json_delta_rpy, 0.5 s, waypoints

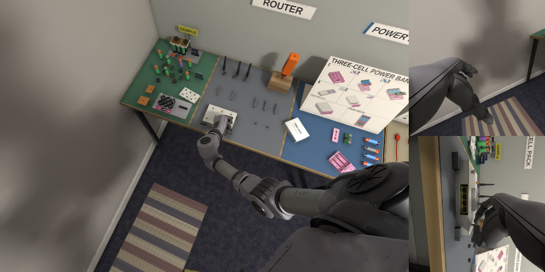R 417 -394 39, -30 -73 -62, 86 -49 16, 0, tips 15 36 108, 22 54 109, 5 43 71, -11 41 62, -27 38 57. L 196 293 218, 22 -20 -96, -89 -45 -11, 96, tips 15 12 123, 26 -105 124, 5 -106 125, -16 -106 122, -40 -102 103. Base. Camera 202 -37 909, 27 -24 -93, -66 -75 0

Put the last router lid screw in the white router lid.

{"right": {"position": {"x": -1.5, "y": 0.6, "z": -2.8}, "thumb": {"thumb_x": 0.5, "thumb_y": 1.3, "thumb_z": -0.4}, "index": {"index_x": 0.0, "index_y": -1.4, "index_z": -0.6}, "middle": {"middle_x": 0.0, "middle_y": 0.0, "middle_z": -0.1}, "ring": {"ring_x": 0.1, "ring_y": 0.1, "ring_z": 0.0}, "little": {"little_x": 0.1, "little_y": 0.0, "little_z": 0.6}}, "left": {"position": {"x": -0.3, "y": 0.1, "z": 0.1}}, "base": {"forward": 0.3, "left": -0.1, "turn_left": 0.0}}
